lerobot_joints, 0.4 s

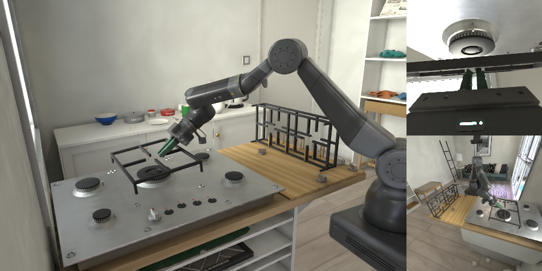R joints -38 54 51 56 56 96, 571 542 140, -9 80 -59, -99 -10 1, 9. Torso joints 459. Base. Camera -428 799 519, 88 -37 -30, -40 -92 -4
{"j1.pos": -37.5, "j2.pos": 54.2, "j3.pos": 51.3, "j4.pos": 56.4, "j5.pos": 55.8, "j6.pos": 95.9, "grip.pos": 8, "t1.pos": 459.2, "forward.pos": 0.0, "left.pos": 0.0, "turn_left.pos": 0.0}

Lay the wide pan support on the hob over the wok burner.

{"j1.pos": -37.2, "j2.pos": 54.4, "j3.pos": 51.7, "j4.pos": 57.9, "j5.pos": 55.5, "j6.pos": 94.3, "grip.pos": 0, "t1.pos": 459.6, "forward.pos": 0.0, "left.pos": -0.1, "turn_left.pos": 0.0}
